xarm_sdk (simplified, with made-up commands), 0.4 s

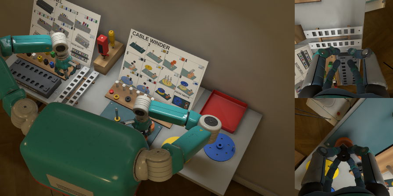R 304 -106 79, -1 0 -100, 99 -13 -1, 24, tips 0 -19 123, 19 0 122, 0 19 123, -19 0 123. L 409 326 185, -1 0 -100, -84 -54 1, 28, tips 0 21 123, 21 0 123, 0 -21 123, -21 0 123. Base. Camera -544 -460 1675, 53 21 -82, 37 -93 1
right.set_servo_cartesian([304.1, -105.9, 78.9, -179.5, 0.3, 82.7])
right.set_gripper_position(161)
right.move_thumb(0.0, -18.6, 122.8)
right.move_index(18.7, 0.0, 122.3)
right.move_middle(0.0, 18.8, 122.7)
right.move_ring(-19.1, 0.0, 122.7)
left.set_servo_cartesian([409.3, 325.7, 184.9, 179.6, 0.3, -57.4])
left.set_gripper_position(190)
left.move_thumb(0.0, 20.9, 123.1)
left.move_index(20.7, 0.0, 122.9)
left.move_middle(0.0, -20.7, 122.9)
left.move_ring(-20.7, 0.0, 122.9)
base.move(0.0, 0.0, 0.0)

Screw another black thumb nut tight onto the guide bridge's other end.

right.set_servo_cartesian([304.4, -107.0, 78.5, -179.9, 0.5, 32.0])
right.move_thumb(0.0, -19.6, 122.4)
right.move_index(20.2, 0.0, 122.4)
right.move_middle(0.0, 20.1, 122.6)
right.move_ring(-20.4, 0.0, 122.7)
left.set_servo_cartesian([409.5, 325.6, 184.9, 179.6, 0.3, -57.4])
left.set_gripper_position(191)
left.move_thumb(0.0, 20.2, 123.3)
left.move_index(21.0, 0.0, 123.0)
left.move_middle(0.0, -21.0, 123.0)
left.move_ring(-21.0, 0.0, 123.0)
